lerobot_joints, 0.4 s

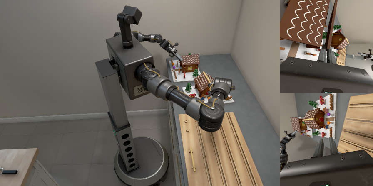R joints 91 79 -92 124 -50 9 -34, 461 -330 266, 32 56 -77, -2 -80 -59, 19. L joints 49 52 -60 87 -38 17 -69, 600 244 150, 37 -79 -49, -25 -59 77, 6. Torso joints 907. Base. Camera -279 -1054 1189, 24 70 -67, 91 -41 -10
{"right_j1.pos": 90.5, "right_j2.pos": 78.5, "right_j3.pos": -92.1, "right_j4.pos": 124.0, "right_j5.pos": -49.6, "right_j6.pos": 8.7, "right_j7.pos": -34.1, "right_grip.pos": 18, "left_j1.pos": 48.6, "left_j2.pos": 52.1, "left_j3.pos": -59.7, "left_j4.pos": 87.3, "left_j5.pos": -38.3, "left_j6.pos": 16.8, "left_j7.pos": -69.2, "left_grip.pos": 6, "t1.pos": 907.3, "forward.pos": 0.0, "left.pos": 0.0, "turn_left.pos": 0.0}

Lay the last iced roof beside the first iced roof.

{"right_j1.pos": 90.5, "right_j2.pos": 78.6, "right_j3.pos": -92.1, "right_j4.pos": 124.1, "right_j5.pos": -49.6, "right_j6.pos": 8.7, "right_j7.pos": -34.1, "right_grip.pos": 18, "left_j1.pos": 48.0, "left_j2.pos": 51.6, "left_j3.pos": -60.0, "left_j4.pos": 86.3, "left_j5.pos": -37.7, "left_j6.pos": 17.1, "left_j7.pos": -70.2, "left_grip.pos": 3, "t1.pos": 907.3, "forward.pos": 0.0, "left.pos": 0.0, "turn_left.pos": 0.0}
